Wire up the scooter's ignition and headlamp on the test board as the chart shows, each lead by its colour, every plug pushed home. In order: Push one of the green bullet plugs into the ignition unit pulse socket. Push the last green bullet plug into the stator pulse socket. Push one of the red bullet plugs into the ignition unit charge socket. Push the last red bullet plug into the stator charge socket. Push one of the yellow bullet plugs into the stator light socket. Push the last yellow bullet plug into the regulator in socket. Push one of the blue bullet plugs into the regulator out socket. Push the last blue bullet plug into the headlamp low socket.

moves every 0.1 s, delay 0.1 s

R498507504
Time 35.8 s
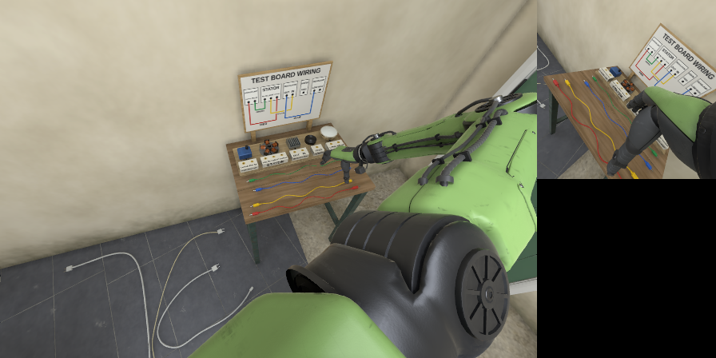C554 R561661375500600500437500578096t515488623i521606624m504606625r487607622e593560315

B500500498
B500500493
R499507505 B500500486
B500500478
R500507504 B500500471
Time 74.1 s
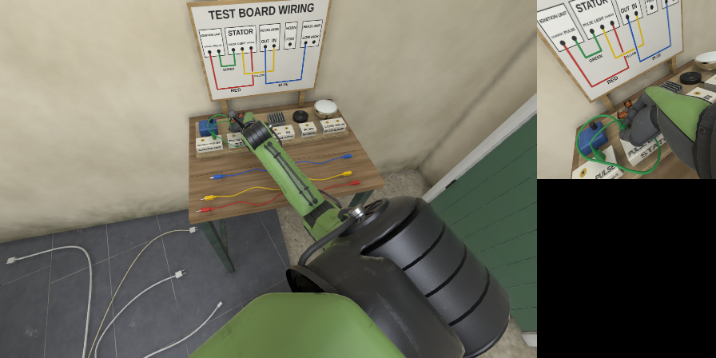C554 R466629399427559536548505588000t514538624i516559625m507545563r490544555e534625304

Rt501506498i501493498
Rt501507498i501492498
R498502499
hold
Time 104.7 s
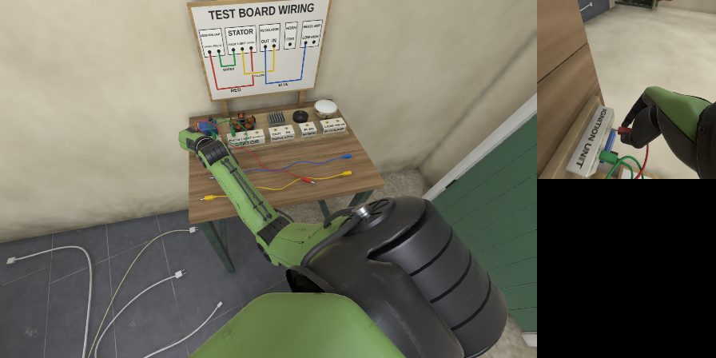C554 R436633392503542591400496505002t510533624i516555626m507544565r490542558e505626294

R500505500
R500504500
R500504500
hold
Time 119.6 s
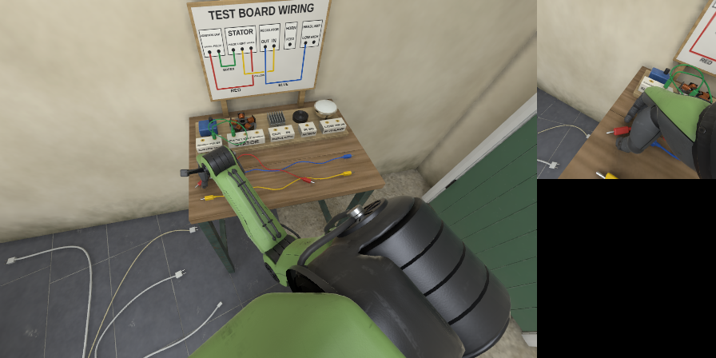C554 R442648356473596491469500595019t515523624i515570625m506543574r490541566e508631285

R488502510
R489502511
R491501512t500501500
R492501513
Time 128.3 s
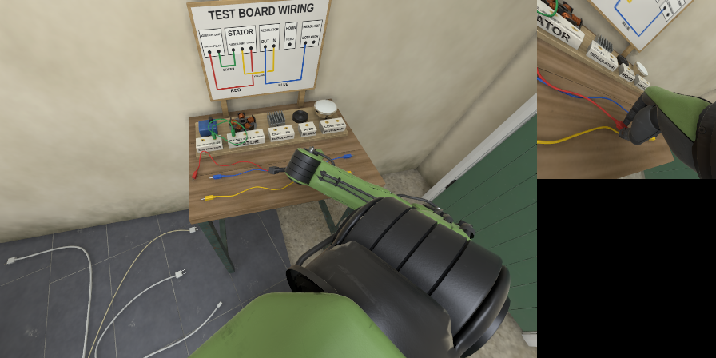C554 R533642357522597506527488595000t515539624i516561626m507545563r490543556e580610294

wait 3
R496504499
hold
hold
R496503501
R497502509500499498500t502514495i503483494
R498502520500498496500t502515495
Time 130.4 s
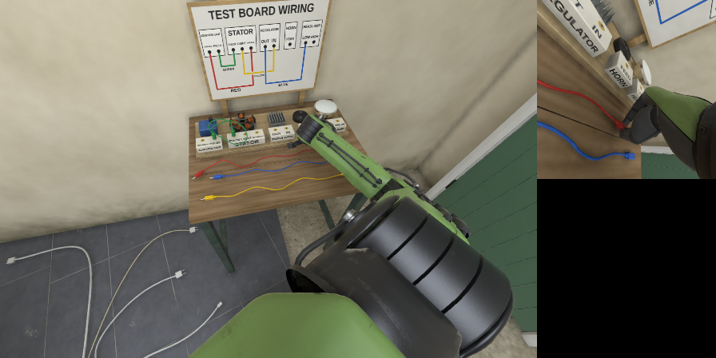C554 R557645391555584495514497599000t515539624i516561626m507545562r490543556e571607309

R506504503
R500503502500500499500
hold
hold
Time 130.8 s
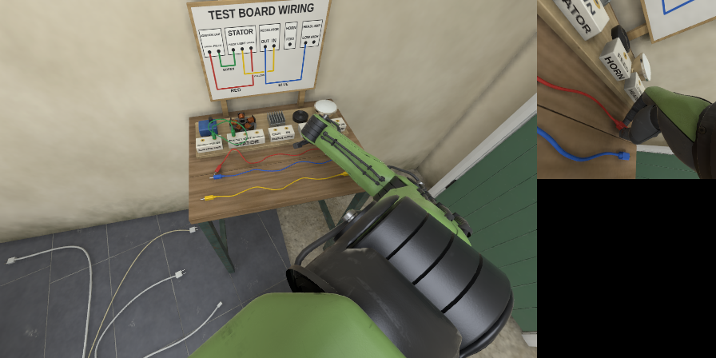C554 R561646392557582494514498599000t515539624i516560626m507545562r490543556e572606309

hold
hold
R497503503
R497503504
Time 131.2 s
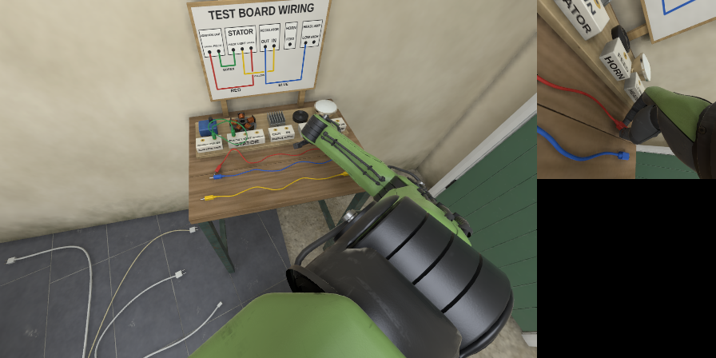C554 R561646392557582494513497599000t515539624i516560626m507545562r490543556e572606309

hold
hold
hold
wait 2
R496505501t503513495i501485495
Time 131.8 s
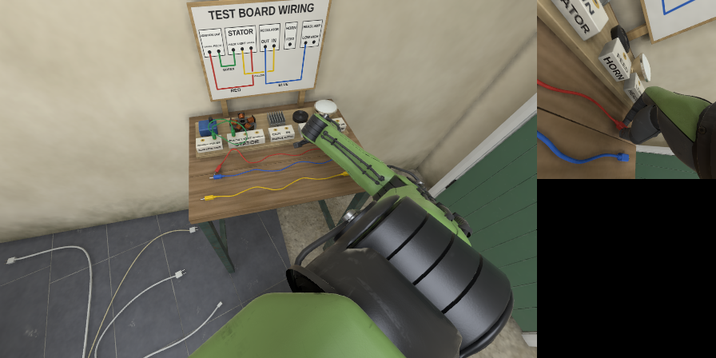C554 R561646393557582494513497599000t515539624i516560626m507545562r490543556e572606310

R495507501500500500500t503512496i501487496
R495508501t503511496i502488496
R495508501500500501500t503510497
R495508501i502489497
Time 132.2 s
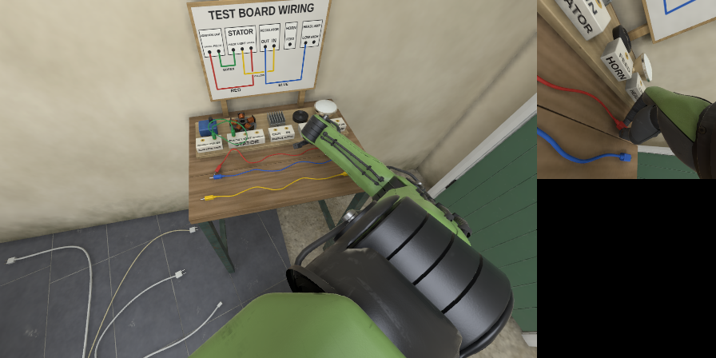C554 R560647392556583494513498599000t515538624i516560626m507545562r490543556e571606309

R495509501t502510497
Rt501510497i501490497
Rm500500501
Ri501490497
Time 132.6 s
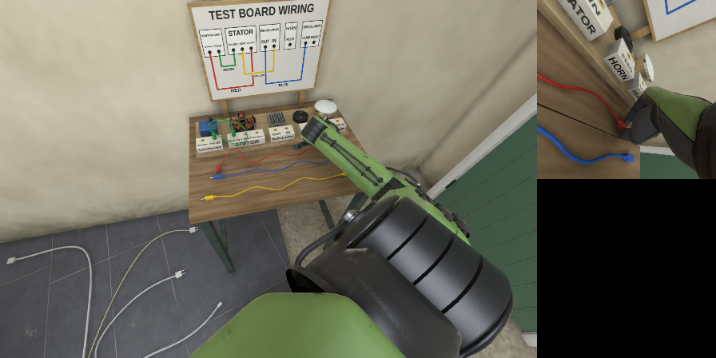C554 R560648392555583494513498599000t515538625i515560626m507545563r490543556e571607309

Rt502509497
Rt502507498i501493498
Rt500502499i500498499
Rt500499500i500501500
Rt500498500i500502500
Rt501497500i500503500
Rt501496500i500505500m500500499
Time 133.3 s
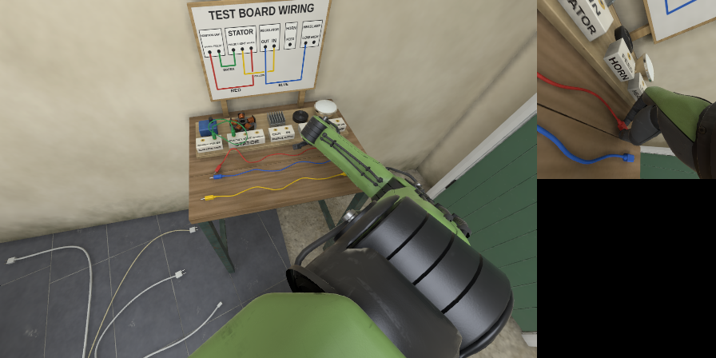C554 R560648392555583494513498599002t514536624i515562626m507545563r490543556e571607309

Rt501485500i500513500m500500502r500498504
Rt501480499i500517499m500497505r500499505
Rt502479499i500516499m499499508r500499505
R496506502500500500500t502484499i500511499r500499506
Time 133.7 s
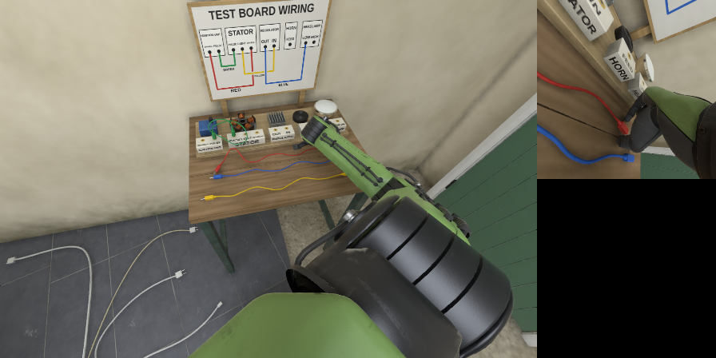C554 R560648392555583494513498599028t514518623i515579625m506543569r490542561e571607309

Ri500504500m499501506
Rt502501501i500497500m500500504r500499504
R497504501500500499500t502505502i500495501
R495499501499499499500i500495501
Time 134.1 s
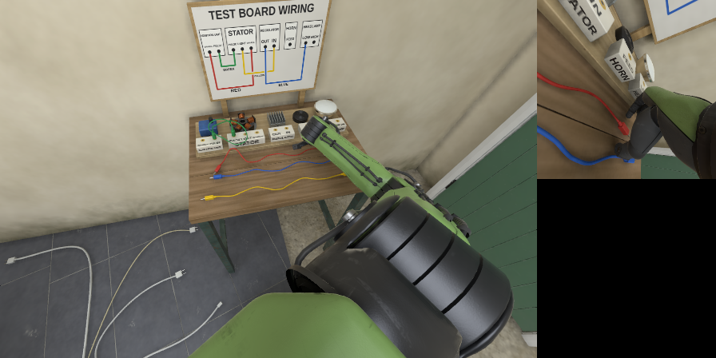C554 R560648392556583494513499599030t514515624i515578625m506543574r490540566e571607309

R492493502499498498500i500496501
R491489503499497498500t501500500i500499500
R490487502499497497500t500505499i500494499m500500499r500500499
R490487501499497497500t500502500i500498500m500500501r500499500
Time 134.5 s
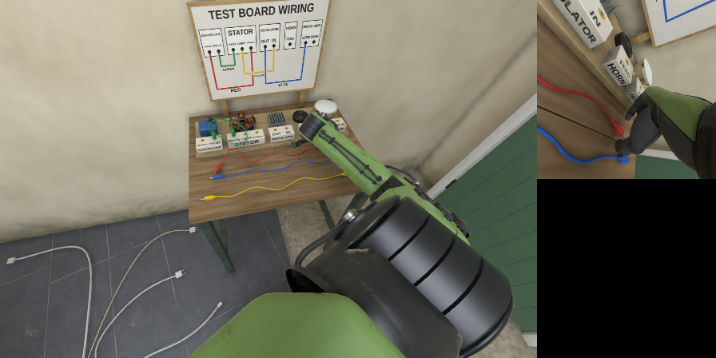C554 R557642393558581495509500600024t515520624i515573625m506543574r490540565e570606310

R491489501t500504499i500495499m500500499r500500499
R494494502500499499500t500499500i500501500m500500501r500500501
R496499502500499499500t500499500
hold
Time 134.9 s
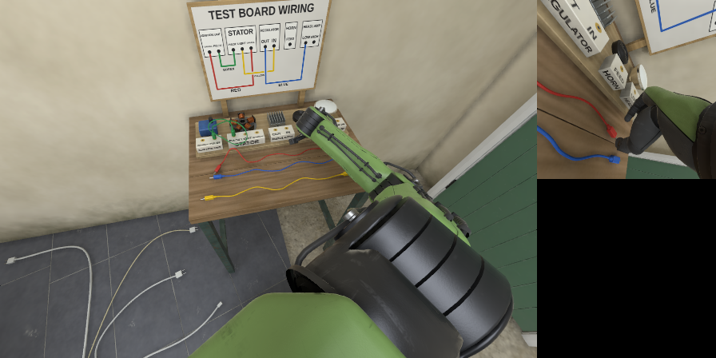C554 R556639393560580496507500600022t515521624i515573625m506543574r490540566e570606311

hold
R489494499500499500500t500504500i500497500
R480485496499497500500t500505500i500496500
R465481492499492501500
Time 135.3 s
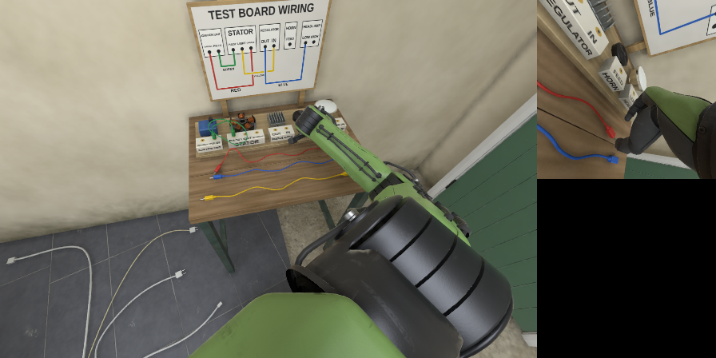C554 R553636392560580497505500600019t515523624i515571625m506543575r490540566e569606312

R453483488498487502500t500503500i500496500
R443486484497483503500t500502500m500500499r500500499
R439489483497480504500m500501500r500500499
R438493482497479504500t500502500i500498500m500500499
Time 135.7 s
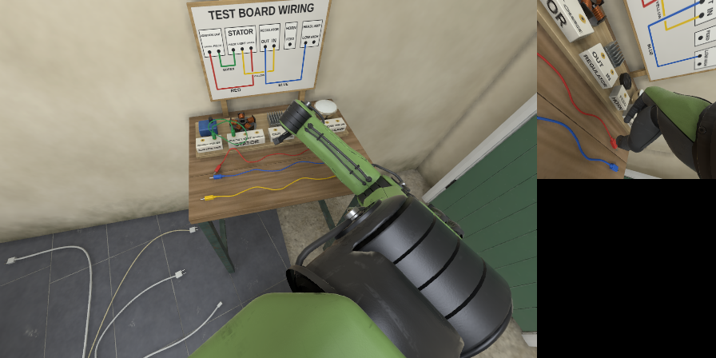C554 R529628385555583509478504598015t515526624i516568625m506544574r490540565e562611311

R438495482498479505500t500507499i500494499m500500497r500500498
R438497482498479505500t500502500i500498500m500499500r500500501
R437498482498478505500t499499500i499501500m500500501
R437500482498478505500
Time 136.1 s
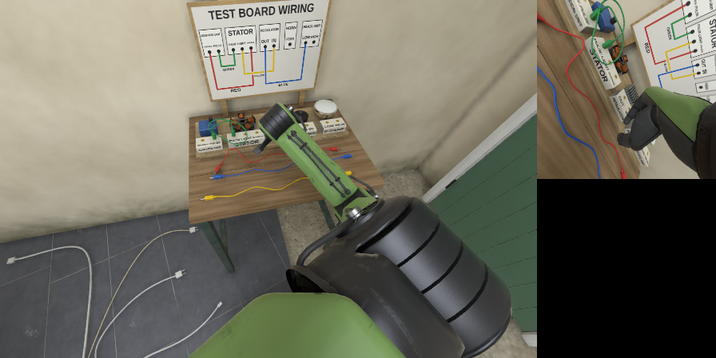C554 R508627379546586521453504588010t515529624i516566625m506543573r490540566e547620308

R437501482498479505500
R437503482498480505500t500499500
R438504482499480505500
R439507482499480504500
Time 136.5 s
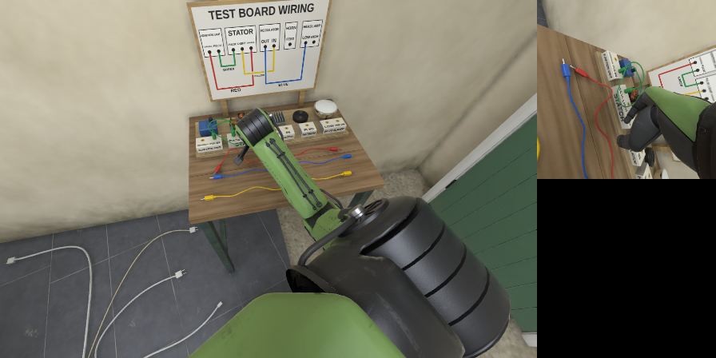C554 R483627373533589530429502570014t515527624i515567625m506543574r490540566e529626302

R441509482499481503500
R446512483499483503500
R452514485499485503500
R462516488498489502500
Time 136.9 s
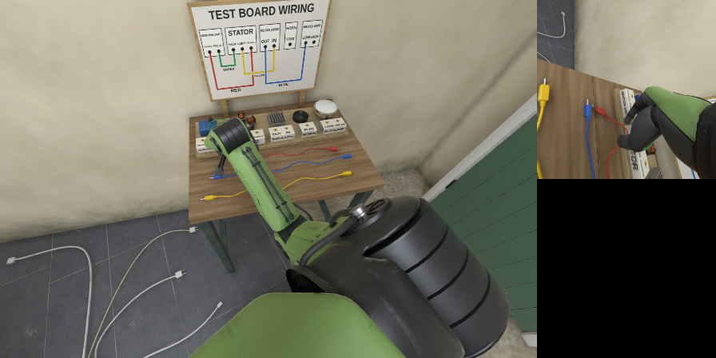C554 R458632366520591536413500549014t515527624i515567625m506543574r490540566e513628294

R471517491498492502500
R481517495
R489516497499498501500
R496510498
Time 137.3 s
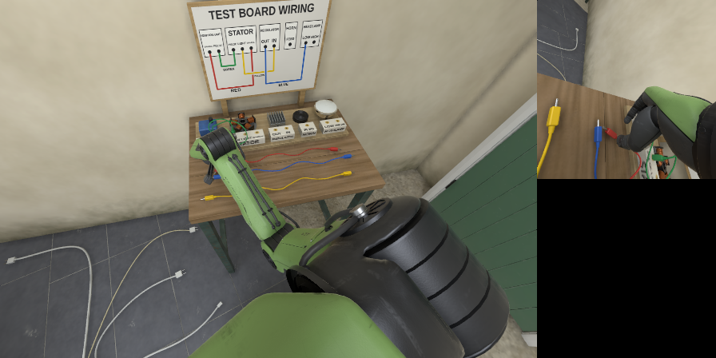C554 R452637364517592535410500544014t515527624i515567625m506543574r490540566e508629290

R498505499500499500500
hold
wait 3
R500501499
R501500499
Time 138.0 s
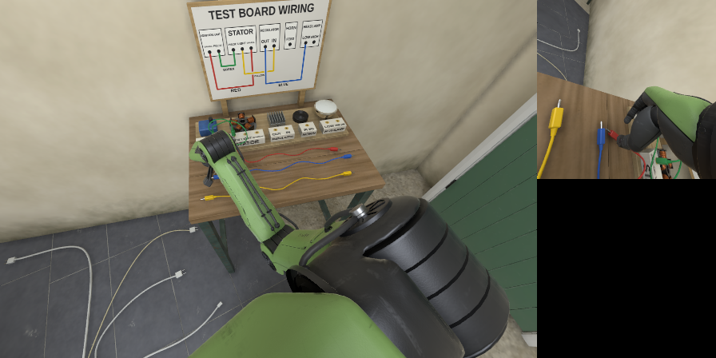C554 R451638364517592536410500543014t515527624i515567625m506543574r490540566e508629290

R502499498
R502499499
hold
hold
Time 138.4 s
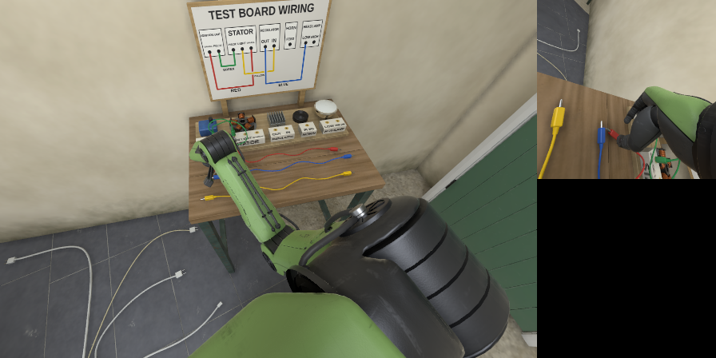C554 R452637363517592536410500543014t515527624i515567625m506543574r490540566e508629290

hold
R501510504501500499500
R501519508502499499500
R502524509503499498500
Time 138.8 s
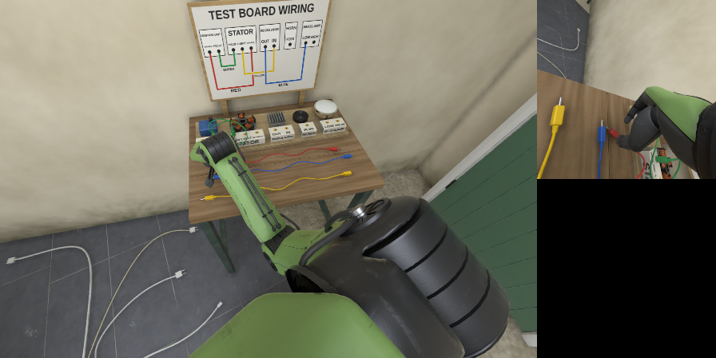C554 R452642365518591537410500543014t515527624i515567625m506543574r490540566e509629289

R501521509503498499500
R501516507503499499500
R500512505
R500507502
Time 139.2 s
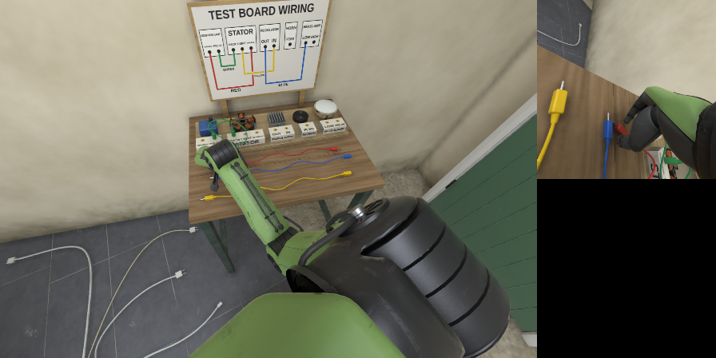C554 R453648368518590540409500542014t515527624i515567625m506543574r490540566e511630289

hold
hold
Rt500504500i500496500
hold
Rt500504500i500496500
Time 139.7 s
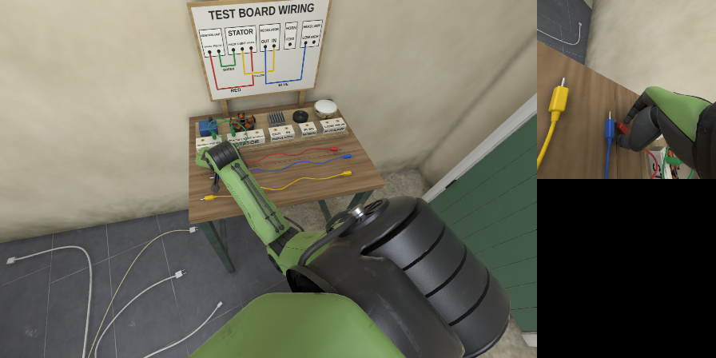C554 R453648368518590540409500542010t515529624i515565625m506543574r490540566e511630289

Rt500504500i500495500
hold
Rt500503500i501495500
Rt500504500i501495500
